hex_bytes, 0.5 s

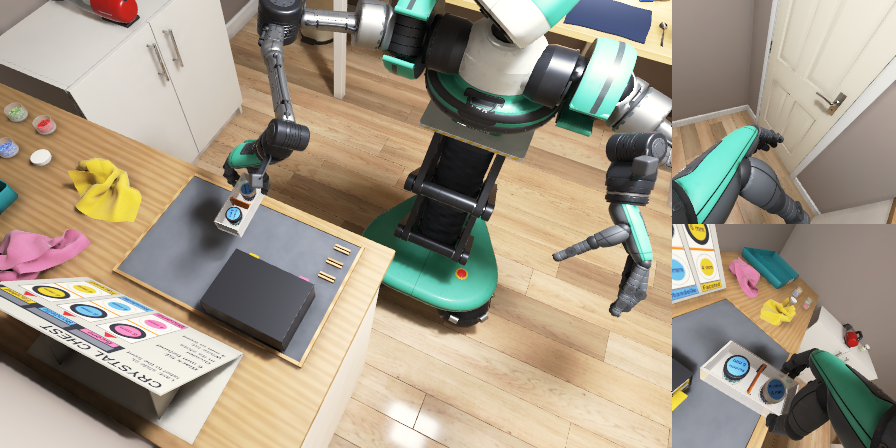R -192 828 617, -1 100 2, -92 -2 38, 53, tips 15 12 124, 24 80 125, 6 80 125, -10 43 56, -22 42 51. L 408 682 314, -63 65 -42, -66 -17 73, 96, tips 15 12 123, 21 -106 124, 4 -106 125, -13 -107 122, -28 -104 102. Base. Camera 976, 0 85 53, 100 0 0

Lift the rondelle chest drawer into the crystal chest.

7B52EE9F280879B9779A4800800800800800800800800800800800800800800800800800800800800800000800800800800800800800800800800800800800800800800800800
